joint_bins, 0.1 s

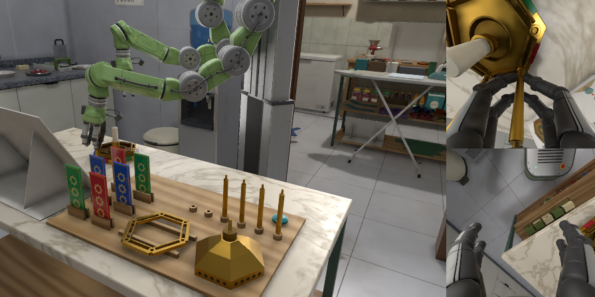R joints 13 -28 93 52 111 158 8, 452 -285 1000, 0 0 -100, 0 100 0, 126, tips 18 -74 147, 18 74 147, -18 74 147, -18 -74 147. L joints -11 24 23 58 149 113 38, 637 61 886, 18 -13 -97, 46 89 -4, 6, tips 18 10 145, 18 -12 146, -18 -6 145, -18 5 146. Torso joints 751. Base. Camera 716 1288 1315, -41 -84 -35, -90 43 3

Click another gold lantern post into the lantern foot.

128 128 128 128 128 128 128 255 128 128 128 128 128 128 128 128 128 128 128 128 128 128 128 128 128 128 128 14 128 129 129 128 128 128 128 128 128 128 128 128 128 128 128 128
